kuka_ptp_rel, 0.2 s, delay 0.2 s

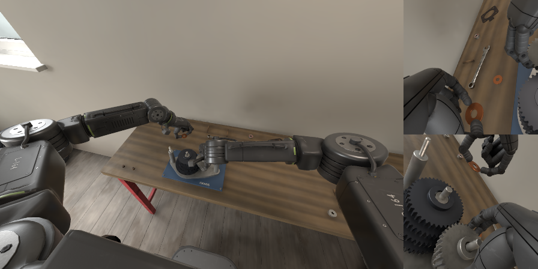R joints 82 13 -104 104 41 -66 80, 466 89 915, 0 0 -100, 90 44 0, 61, tips 13 1 105, 20 75 106, 5 75 105, -9 36 47, -18 35 42. L joints 74 57 -85 100 82 -46 -4, 548 204 946, 0 0 -100, -70 71 0, 13, tips 14 -21 91, 15 -56 92, 5 -37 57, -8 -34 50, -18 -33 46. Torso joints 753. Base. Camera 133 21 1424, 67 16 -72, 23 -97 0

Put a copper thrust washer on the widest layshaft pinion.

R: PTP_REL {A1 1.51, A2 0.30, A3 0.44, A4 0.87, A5 1.57, A6 -0.43, A7 -0.15}
R: GRIP(61.5)
R: SET_thumb({thumb_x -0.5, thumb_y -9.7, thumb_z -0.1})
R: SET_index({index_x 0.5, index_y 4.0, index_z 0.0})
R: SET_middle({middle_x 0.0, middle_y 4.0, middle_z 0.5})
R: SET_ring({ring_x 0.6, ring_y -1.1, ring_z 4.0})
R: SET_little({little_x 0.2, little_y -1.0, little_z 3.5})
L: PTP_REL {A1 0.26, A2 -0.15, A3 -0.26, A4 2.56, A5 -2.46, A6 -0.36, A7 3.73}
L: GRIP(0.0)
SET_torso({t1 2.7})
